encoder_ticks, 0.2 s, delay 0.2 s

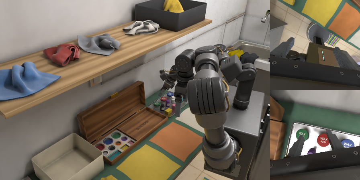R joints 118 62 -129 103 -48 -4 118, 586 -453 96, 47 9 -88, 18 -98 0, 62. L joints 170 27 -104 119 -72 73 -171, 268 168 455, 0 0 -100, 4 -100 0, 110. Torso joints 668. Base. Camera 48 1035 1060, 39 -76 -52, -89 -45 0
3391,2754,575,3214,1499,2003,3393,62,3978,2354,869,3406,1234,2877,102,110,668,0,0,2048

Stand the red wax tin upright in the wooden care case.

3426,2840,572,3249,1449,1981,3387,62,3977,2352,869,3404,1235,2876,103,110,668,0,0,2090
